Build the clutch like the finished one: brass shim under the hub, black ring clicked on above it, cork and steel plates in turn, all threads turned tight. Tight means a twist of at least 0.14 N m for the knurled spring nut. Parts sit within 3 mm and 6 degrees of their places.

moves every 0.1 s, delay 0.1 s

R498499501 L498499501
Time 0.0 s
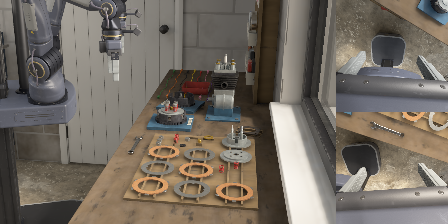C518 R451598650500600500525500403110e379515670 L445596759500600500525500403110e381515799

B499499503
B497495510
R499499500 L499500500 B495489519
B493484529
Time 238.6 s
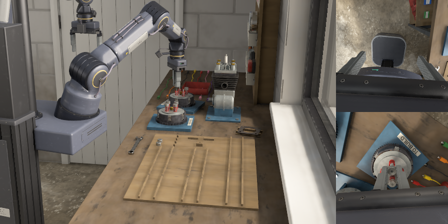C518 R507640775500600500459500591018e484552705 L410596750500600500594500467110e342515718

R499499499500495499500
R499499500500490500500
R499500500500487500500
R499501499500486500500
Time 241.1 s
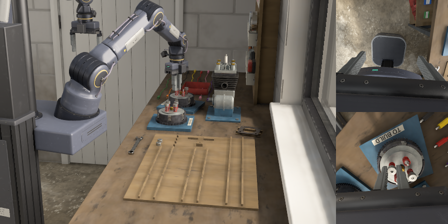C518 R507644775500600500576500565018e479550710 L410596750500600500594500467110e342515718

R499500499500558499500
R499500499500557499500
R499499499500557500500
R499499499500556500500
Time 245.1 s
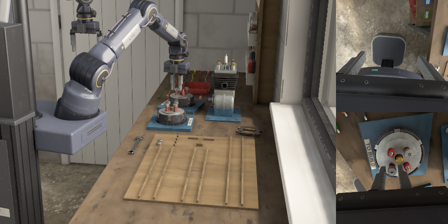C518 R507644775500600500595500469025e474549714 L410596750500600500594500467110e342515718

R499499499500444500500
R499499500500443500500
R499499499500442500500
R499499499500443500500
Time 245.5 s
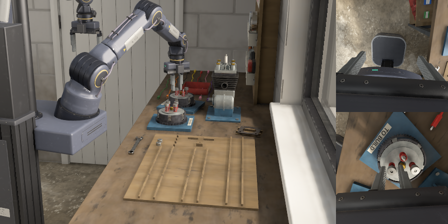C518 R508644775500600500587500550025e478550711 L410596750500600500594500467110e342515718

R499499499500443500500
R499499500500443500500
R499499499500443500500
R498499499500444500500
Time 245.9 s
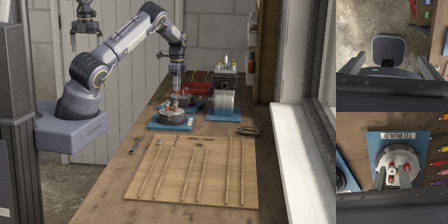C518 R508644775500600500520500598025e482553708 L410596750500600500594500467110e342515718

R498499499500444500500
R499499499500446500500
R499499500500465500500
hold
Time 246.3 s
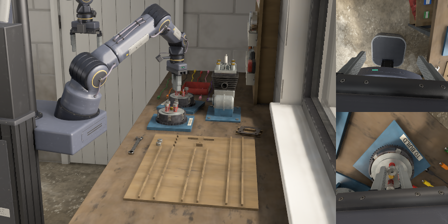C518 R507644775500600500444500583025e486555706 L410596750500600500594500467110e342515718

R499498500501498500500
R499498499501500500475
hold
hold
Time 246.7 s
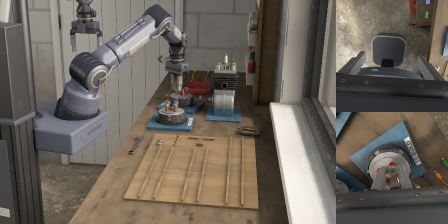C518 R508644775500600500434500575025e487555705 L410596750500600500594500467110e342515718

hold
hold
hold
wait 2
R499499499500523499500
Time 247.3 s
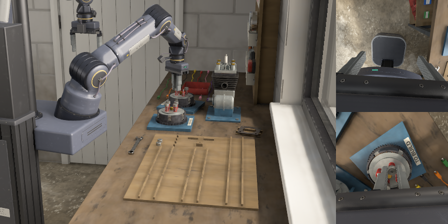C518 R507644775500600500434500575018e487555705 L410596750500600500594500467110e342515718

R499499499500546499500
R499499500500557500500
R499499499500557500500
R499499499500557500500
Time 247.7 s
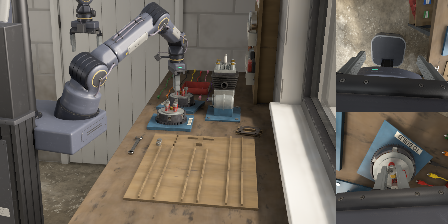C518 R507644775500600500482500598018e484553707 L410596750500600500594500467110e342515718

R499499499500557500500
R499499499500557500500
R499499499500558500500
R499499499500556500500
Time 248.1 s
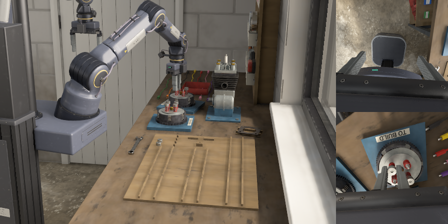C518 R507644775500600500561500579018e480551709 L410596750500600500594500467110e342515718

R499499499500556500500
R499499500500557500500
R499499499500556500500
R499499499500557500500
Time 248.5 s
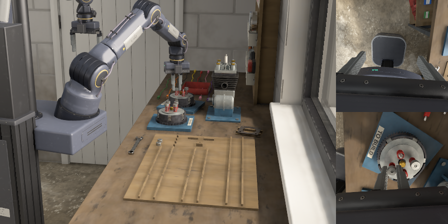C518 R507644775500600500600500508018e476549712 L410596750500600500594500467110e342515718

R499500499500557500500
R499500499500556500500
R499500499500557500500
R499500499500556500500
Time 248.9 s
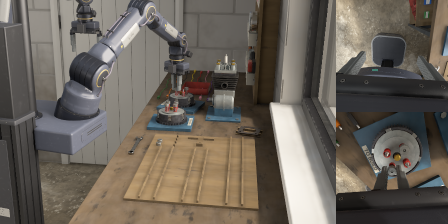C518 R507644775500600500573500431018e471548715 L410596750500600500594500467110e342515718

R499500499500556500500
R499500499500557500500
R499500499500557500500
R499500499500557500500
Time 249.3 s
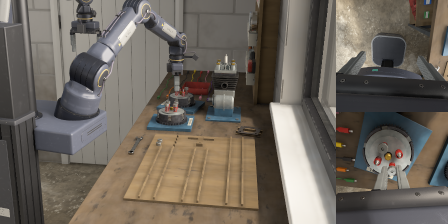C518 R507644775500600500498500400018e466548719 L410596750500600500594500467110e342515718

R499500499500558500500
R499500499500557500500
R499500499500556500500
R499500499500556500500
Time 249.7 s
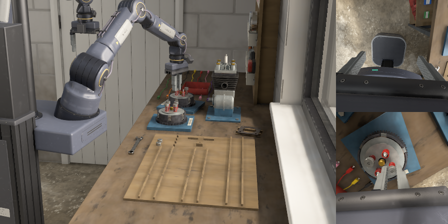C518 R507644775500600500424500435018e461549722 L410596750500600500594500467110e342515718

R499500499500557500500
R499500499500557500500
R499500499500553500510
R499500499499534500507
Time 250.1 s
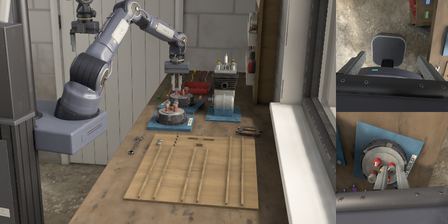C518 R507644775500600501401500512018e456551726 L410596750500600500594500467110e342515718

hold
hold
hold
hold
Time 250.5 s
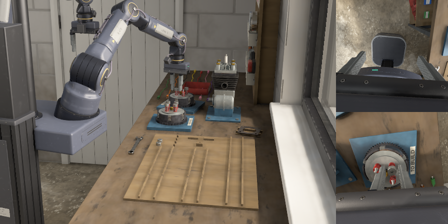C518 R507644775500600500409500541028e455552727 L410596750500600500594500467110e342515718

R499498500500496499500
R499499500500477499500
R499499499500456500500
R500499499500445500500
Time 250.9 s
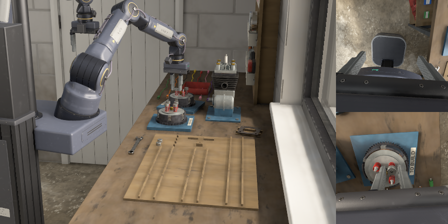C518 R507644775501600500404501528025e455551727 L410596750500600500594500467110e342515718

R500498499500443500500
R499499499500443500500
R499499499500442500500
R499499500500444500500
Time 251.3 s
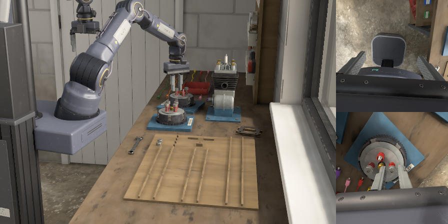C518 R507644775501600500414500448025e460549723 L410596750500600500594500467110e342515718

R500498499500444500500
R499498499500443500500
R499499499500444500500
R499499500499443500500
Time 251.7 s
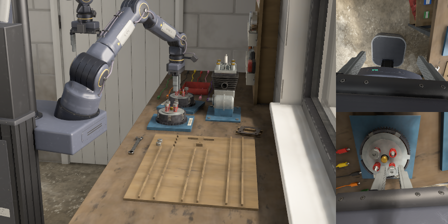C518 R507644775501600500480500402025e465548719 L410596750500600500594500467110e342515718

R499499500499443500500
R499499499500444500500
R499499499500443500500
R499499499500444500500
